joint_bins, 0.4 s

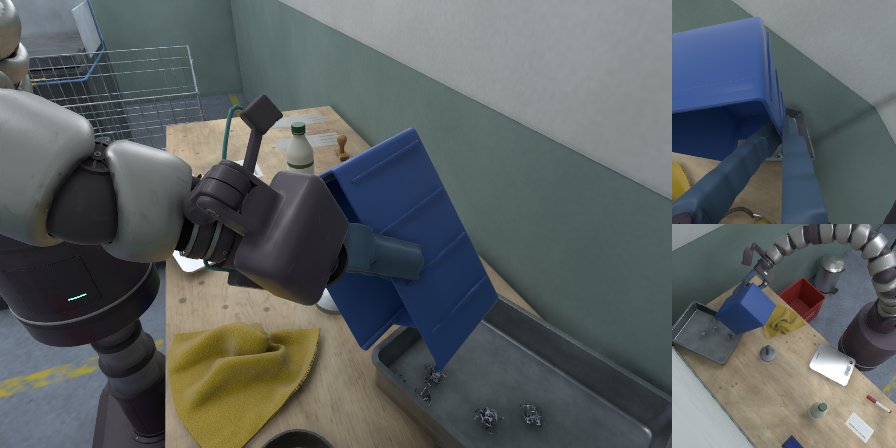R joints -45 13 23 18 38 16 32, 561 497 294, 4 89 -46, 74 28 61, 3. Torso joints 276. Camera 809 335 552, -76 27 -59, 34 94 0

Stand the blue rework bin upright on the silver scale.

153 112 91 143 109 116 162 0 128
